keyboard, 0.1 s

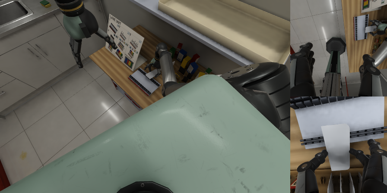R 70 770 559, -18 97 -17, -65 1 76, 55, tips 0 -37 145, 23 80 144, 0 35 146, -23 79 144. L -189 317 327, 0 100 0, 86 0 52, 126, tips 0 76 145, 23 -74 147, 0 -74 147, -23 -74 147. Base. Head -31 66. Camera 820, 0 91 40, 100 0 0

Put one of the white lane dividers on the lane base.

R> a8 r2 s8 i1 q4 j1 x14 index 0 -2 1 ring 0 -1 1
